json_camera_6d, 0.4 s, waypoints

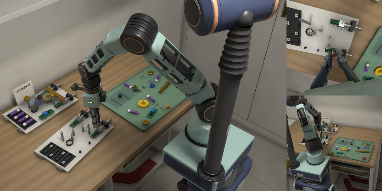R -200 113 1419, 0 77 64, 10 -64 76, 17. Base. Camera 1068, 0 -77 -64
{"arm": {"position": [-0.200, 0.113, 1.419], "rotation": [-0.995, -0.060, 0.075, 0.096, -0.639, 0.763], "gripper": 0.017}, "base": [0.000, 0.000, 0.000]}

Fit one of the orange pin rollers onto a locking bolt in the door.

{"arm": {"position": [-0.200, 0.121, 1.425], "rotation": [-0.996, -0.060, 0.073, 0.095, -0.640, 0.763], "gripper": 0.009}, "base": [0.000, 0.000, 0.000]}
